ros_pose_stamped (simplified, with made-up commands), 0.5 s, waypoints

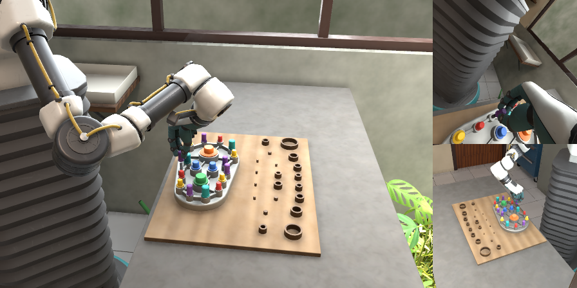R 315 -288 105, -1 5 -100, -13 99 5, 4, tips 14 39 124, 24 58 126, 6 57 125, -10 42 56, -22 42 51. Base. Camera -125 -1140 687, 47 73 -50, 84 -54 0
pose: {position: {x: 0.3153, y: -0.2876, z: 0.1053}, orientation: {x: 0.065, y: -0.998, z: -0.026, w: 0.006}}
gripper: {position: 0.0038}
thumb: {thumb_x: 0.0141, thumb_y: 0.0386, thumb_z: 0.1244}
index: {index_x: 0.0245, index_y: 0.0579, index_z: 0.1259}
middle: {middle_x: 0.0056, middle_y: 0.0569, middle_z: 0.1250}
ring: {ring_x: -0.0098, ring_y: 0.0423, ring_z: 0.0560}
little: {little_x: -0.0221, little_y: 0.0422, little_z: 0.0507}
base: {forward: 0.0000, left: 0.0000, turn_left: 0.000}

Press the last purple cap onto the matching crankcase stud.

pose: {position: {x: 0.3143, y: -0.2885, z: 0.0974}, orientation: {x: 0.065, y: -0.998, z: -0.025, w: 0.006}}
gripper: {position: 0.0000}
thumb: {thumb_x: 0.0166, thumb_y: 0.0551, thumb_z: 0.1180}
index: {index_x: 0.0215, index_y: 0.0457, index_z: 0.1218}
middle: {middle_x: 0.0054, middle_y: 0.0506, middle_z: 0.1223}
ring: {ring_x: -0.0107, ring_y: 0.0431, ring_z: 0.0551}
little: {little_x: -0.0215, little_y: 0.0414, little_z: 0.0515}
base: {forward: -0.0001, left: -0.0001, turn_left: 0.000}
